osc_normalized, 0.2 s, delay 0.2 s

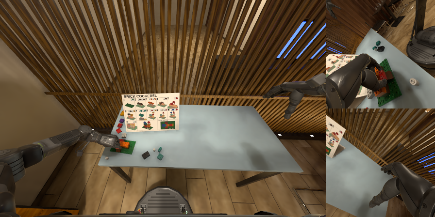R 395 -469 444, 0 0 -100, 100 0 0, 96, tips 15 -12 123, 21 106 124, 4 106 125, -13 107 122, -28 104 102. L 392 310 50, 14 -21 -97, 17 97 -19, 16, tips 15 -24 124, 15 -66 126, 6 -44 67, -10 -42 59, -21 -40 54. Base. Head 0 46. Camera 71 -1 759, 70 0 -72, 0 -100 0

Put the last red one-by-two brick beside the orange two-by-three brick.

[0.000, 0.000, 0.000, 0.000, 0.000, 0.000, -1.00, 0.000, 0.000, 0.000, 0.000, 0.000, 0.000, 0.000, 0.000, 0.000, 0.000, 0.000, 0.000, 0.000, 0.000, 0.000, 0.017, -0.006, -0.005, 0.059, 0.043, 0.000, 0.99, 0.000, -0.008, 0.000, 0.000, 0.006, -0.001, 0.000, 0.001, -0.007, 0.000, 0.000, 0.000, 0.000, 0.000, 0.000, 0.000, 0.000, 0.000, 0.000, 0.000]
